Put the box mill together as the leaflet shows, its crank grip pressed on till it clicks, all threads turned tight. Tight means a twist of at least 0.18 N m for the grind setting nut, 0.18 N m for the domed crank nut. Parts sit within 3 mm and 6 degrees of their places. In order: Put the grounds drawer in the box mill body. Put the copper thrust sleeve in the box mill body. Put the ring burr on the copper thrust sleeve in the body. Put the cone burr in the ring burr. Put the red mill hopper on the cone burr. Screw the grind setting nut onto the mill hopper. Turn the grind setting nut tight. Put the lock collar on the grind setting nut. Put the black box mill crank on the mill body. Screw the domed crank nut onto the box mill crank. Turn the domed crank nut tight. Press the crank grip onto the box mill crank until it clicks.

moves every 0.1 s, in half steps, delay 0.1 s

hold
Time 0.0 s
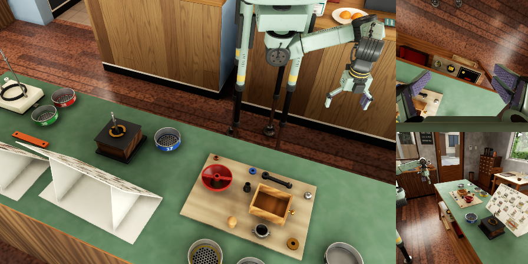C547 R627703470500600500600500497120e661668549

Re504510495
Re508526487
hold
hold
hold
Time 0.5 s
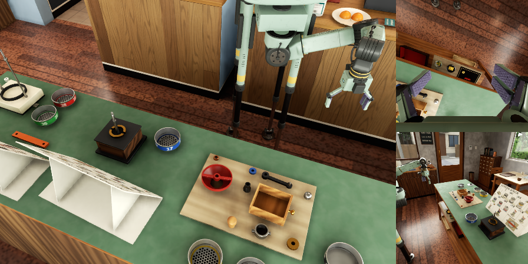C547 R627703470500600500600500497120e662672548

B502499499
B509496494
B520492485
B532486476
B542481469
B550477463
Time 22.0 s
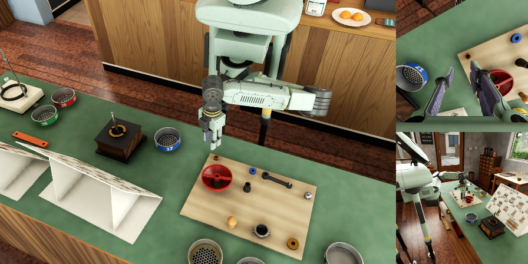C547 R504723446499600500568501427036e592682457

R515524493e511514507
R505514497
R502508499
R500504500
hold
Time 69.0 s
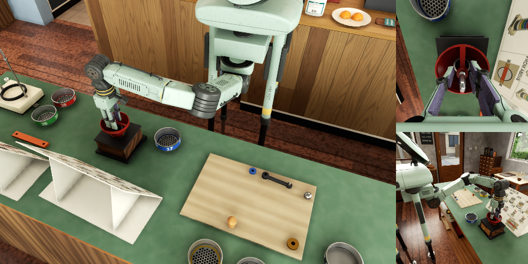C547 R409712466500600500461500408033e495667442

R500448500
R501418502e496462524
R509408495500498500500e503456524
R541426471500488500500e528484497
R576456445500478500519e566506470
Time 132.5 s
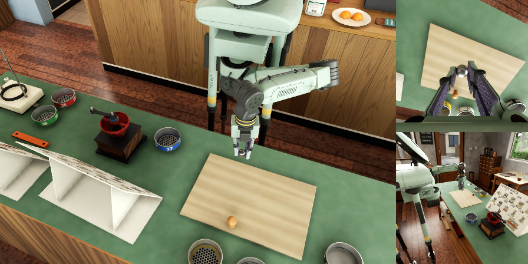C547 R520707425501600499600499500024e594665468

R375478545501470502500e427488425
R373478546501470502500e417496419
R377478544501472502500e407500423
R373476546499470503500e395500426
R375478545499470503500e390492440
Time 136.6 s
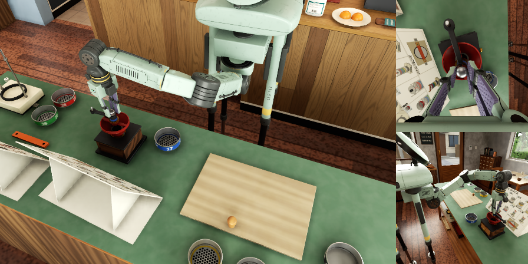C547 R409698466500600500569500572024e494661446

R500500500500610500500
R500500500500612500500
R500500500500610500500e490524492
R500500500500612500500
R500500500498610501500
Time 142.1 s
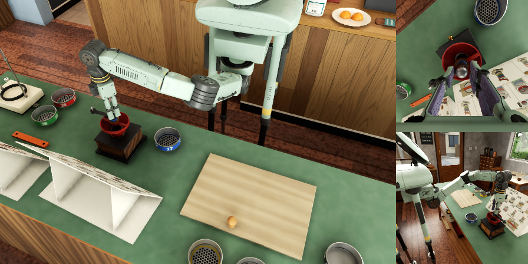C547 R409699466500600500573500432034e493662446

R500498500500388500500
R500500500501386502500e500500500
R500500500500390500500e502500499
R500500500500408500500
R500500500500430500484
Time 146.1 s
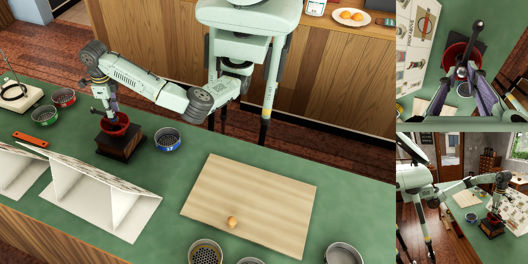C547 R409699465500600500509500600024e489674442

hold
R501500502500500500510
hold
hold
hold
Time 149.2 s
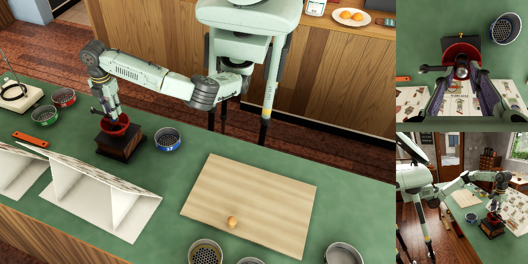C547 R409699466500600500597500476034e493663445

R500500500500396500500e499506498
R500500500501416502500
R499500498500442500484
R500500500500474500500
hold
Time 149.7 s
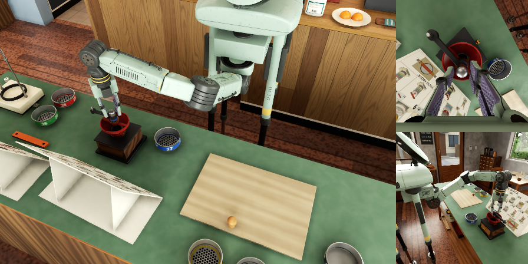C547 R409699466500600500587500549033e493662446

hold
hold
hold
R502500499500526500500
R502500499500570500500
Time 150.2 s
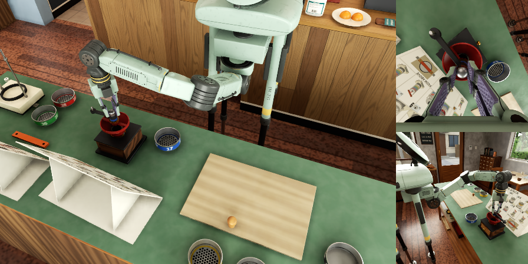C547 R409699466500600500588500548024e493663445

R502500499500602500500e490522492
R502500499499610498500
R502500499499616498500
R502500499500612500500e489524493
R502500499500614500500
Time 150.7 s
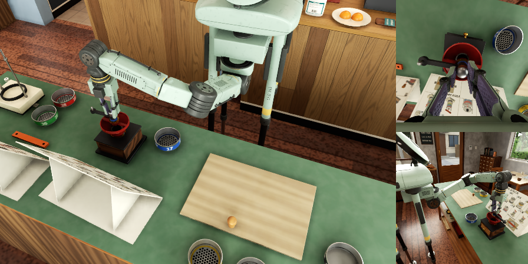C547 R409699466500600500594500467024e491669443

R502500499499614498500
R502500499499616498500e498502501
R502500499500612500500e504490502
R502500499500614500500e500498500
R500500500498614501500e501494502
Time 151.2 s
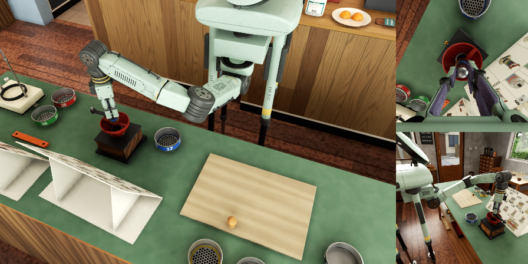C547 R409699466500600500517500402024e490672443

R500500500498612501500e500498500
R500500500498614501500e497502499
R500500500498612501500e501494502
R500500500498616501500
R500500500498614501500e500500500
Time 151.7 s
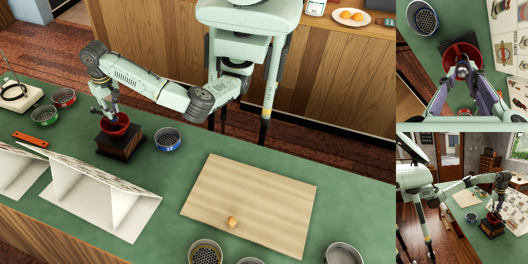C547 R409699466500600500417500444024e489673442

R500500500500616500500e503492501
R500500500500614500500
R500500500500614500500e503496501
R500500500500616500500e504492502
R500500500500612500500e497506499
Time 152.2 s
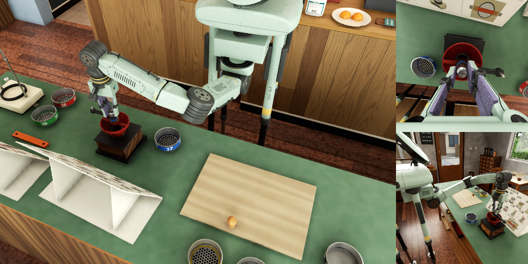C547 R409699465500600500411500546024e490672443

R501500502500612500500e500498500
R501500502500614500500e500498500
R501500502500602500500
R501500502500584500500e492516498
R501500502502560499500
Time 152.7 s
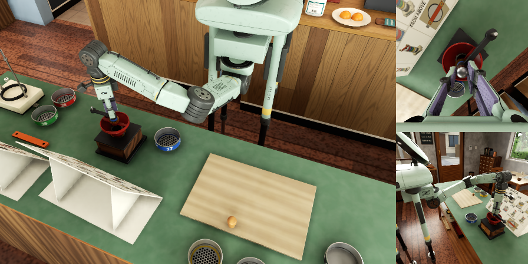C547 R409699465500600500482500598024e489673442

R501500502502528499500
hold
hold
R501500502500498500510
hold
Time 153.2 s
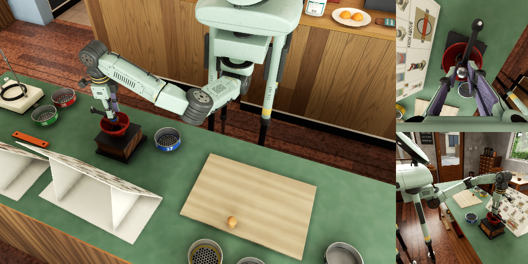C547 R409699465500600500509500600024e488675442

hold
R502500499502500499500
R501500497502492499500
R500500500500456500500e505488501
R500500500500416500500
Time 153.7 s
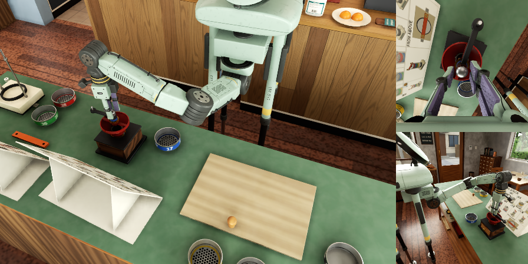C547 R409699466500600500503500600034e488674442

R500498500500396500500e512478504
R500500500500392500500
R500500500500394500500e513474506
R500500500500394500500
R500498500500394500500e514472508
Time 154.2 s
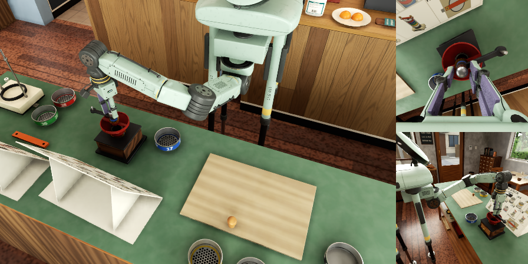C547 R409699466500600500420500560034e491668444

R500500500500394500500
R500498500500394500500e512474509
R500500500500392500500e508492502
R500500500500394500500
R498502501500392500500e497504499
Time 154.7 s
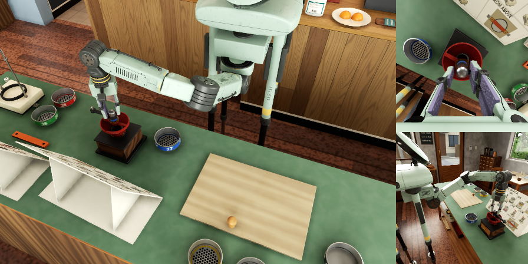C547 R409699466500600500406500466034e493663445

R500500500500394500500
R501500502500392500500e503498501
R500500500500392500500e499504498
R500500500500392500500
R500500500500394500500e499502498
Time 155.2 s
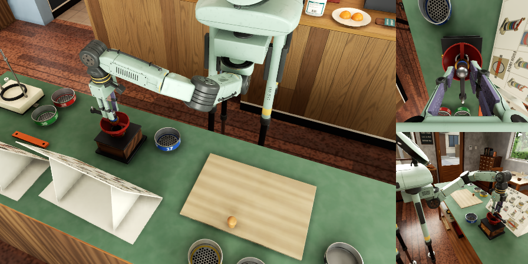C547 R409699466500600500468500405034e493663445

R500498500500398500500
R498500501500412500500
R500500500500430500478e501496502
R500500500500462500500
hold
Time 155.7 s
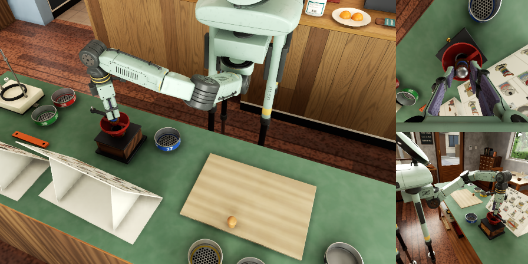C547 R409699466500600500550500414032e493662446

hold
hold
hold
R502500499500508500500
R502500499500544500500
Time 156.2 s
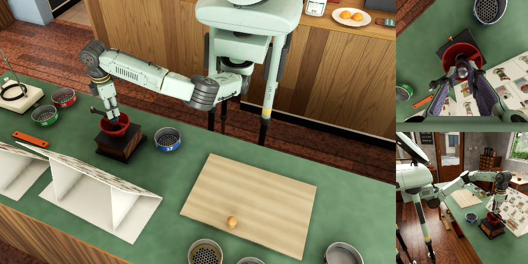C547 R409699466500600500554500416024e493663445

R502500499500584500500
R500500500500604500500e490526492
R500500500500606500500
R500500500500606500500e489526493
R500500500500606500500
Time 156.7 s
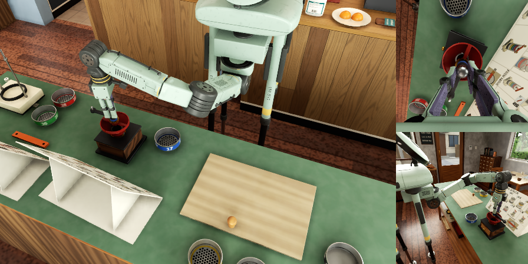C547 R409699466500600500486500401023e491668443

R500500500500608500500e492520495
R500500500500606500500e496510498
R500500500500608500500e503496501
R500500500500606500500
R500500500500588500500e496510498
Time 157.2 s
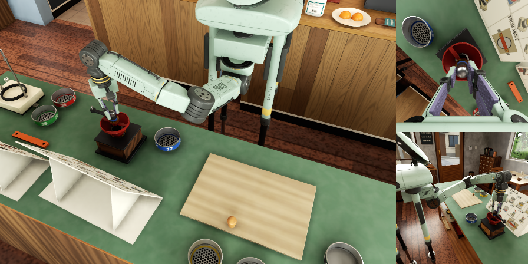C547 R409699466500600500406500466023e489673442

R500500500500574500500e503496501
R500500500500562500500e508486502
R500500500500558500500
R500500500500550500500e499504498
R500500500500546500500
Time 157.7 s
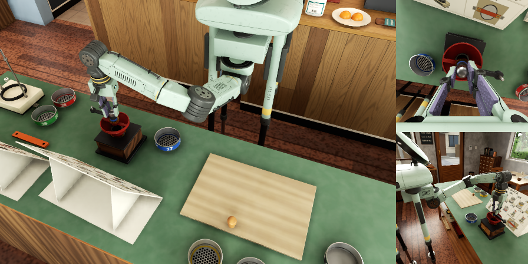C547 R409700466500600500403500525023e490672442

R500500500500540500500
R500500500500536500500e500504500
R501500502500534500500e504492502
R501500502500534500500e509482504
R501500502500528500500
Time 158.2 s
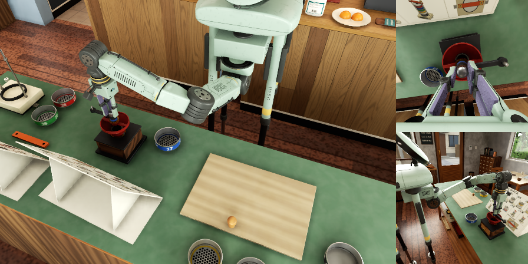C547 R409700465500600500420500560024e490671443

R501500502500518500500
R501500502500514500500
R501500502502514499500
R501500502502512499500
R501500502500512500500
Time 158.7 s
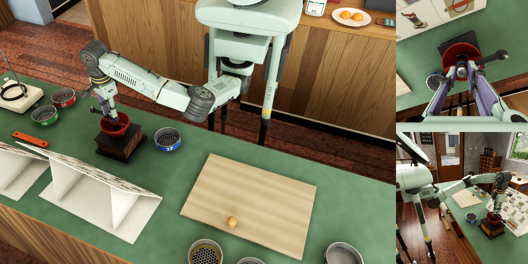C547 R409700465500600500430500571023e490672443

R501500502500512500500
R501500502502512499500
R503500501502514499500
R503500501500514500500e502498499
R503500501500512500500
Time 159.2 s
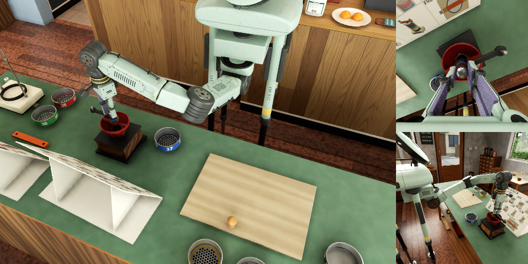C547 R409700465500600500438500578023e489673442

R503500501500512500500
R500500500500500500500
hold
hold
hold
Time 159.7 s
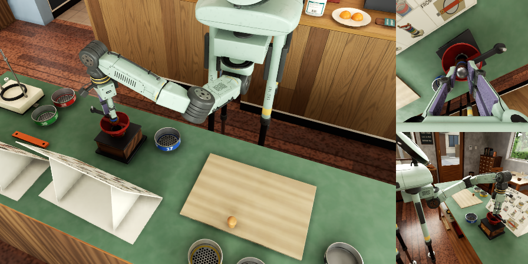C547 R409700465500600500442500581023e489673442

hold
R500500500500498500512
hold
R500500500500498500500
hold
hold
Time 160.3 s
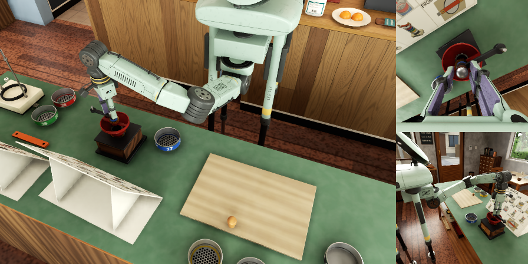C547 R409700465500600500441500581035e489673442

hold
R502476499
R506452494500496500500
R535446472500482500500e528470500
R566458446500468500510e566474481
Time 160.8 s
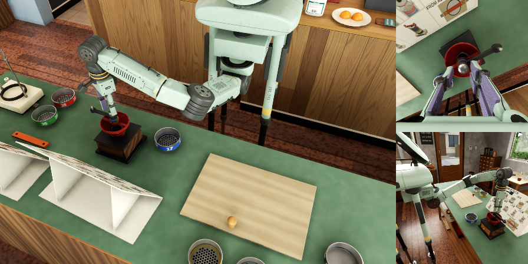C547 R412692463500600500436500577035e491669443

R590480425500460500500e590490467
R599498417502456499500e602502464
R602512413501452497500e609510467
R603518415501452497500e608514475
R601526416500452500500e612508484
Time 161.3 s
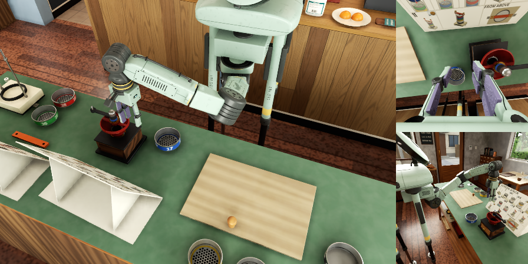C547 R435691443500600500413500549045e513668436

R603534415500452500500e620496498
R601536416501454497500e609498507
R603536415501452497500e600510507
R601536416500452500500e591520508
R601536416500452500500e583522511
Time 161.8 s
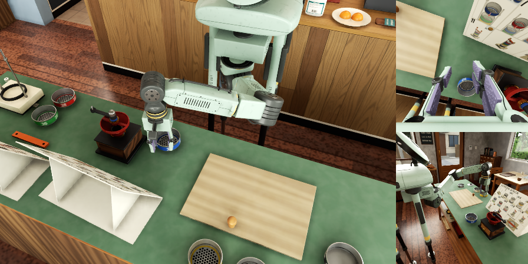C547 R462700420500600500400500506045e543670435

R599536417499452498500e574520514
R598536418499454498500e568520515
R599536417499454498500e561520517
R603536415500452500500e554520516
R601536416500452500500e548518518
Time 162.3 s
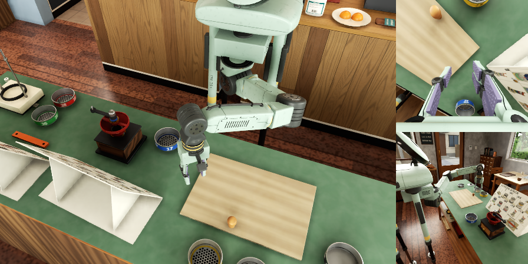C547 R489710398500600500408500462045e563676438

R598536418499454498500e536516513
R595536422499456498500e530518510
R583536432499462498500e520518507
R556536453499476498500e514518503
R527534475497488499500e510516501
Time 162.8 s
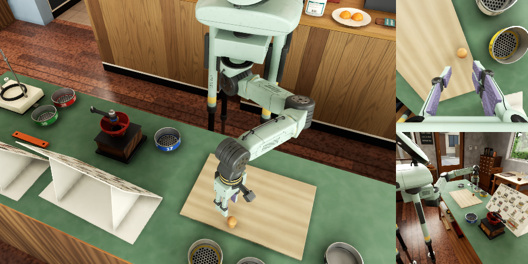C547 R515720377500600501430501428045e573682441

R512528488
R502516496
R499506498500500500500
hold
hold
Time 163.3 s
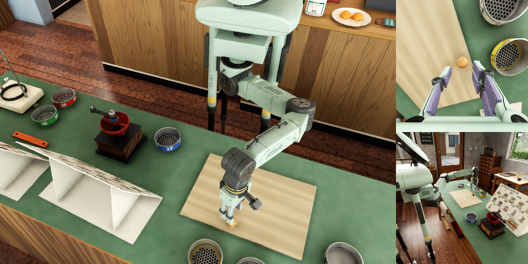C547 R517725375500600500432500427045e574684441

R500522500
R499544498
R499558498500498500500
R499558498e510524501
R500544500
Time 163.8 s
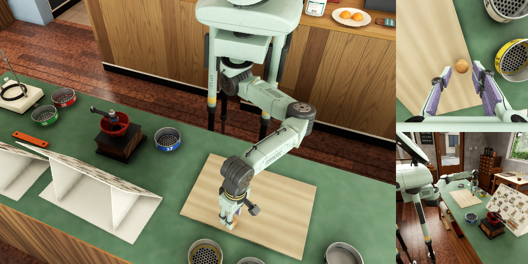C547 R516736375500600500433500426045e576690441

R500526500500500500472
R500512500
hold
hold
hold
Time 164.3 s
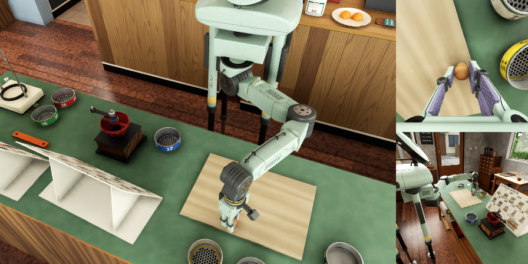C547 R516739375500600500433500426030e576692441

hold
hold
hold
hold
hold
R500476500
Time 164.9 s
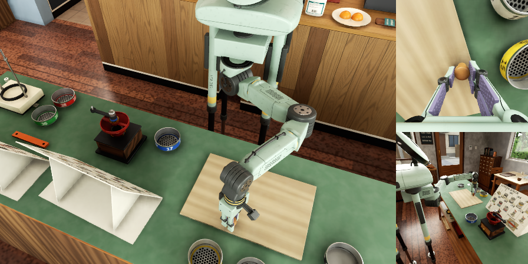C547 R516739375500600500433500426028e576692441

R498446501
R494412506e484452500
R482396513e479442503
R453402535e475448501
R426426559e473460498
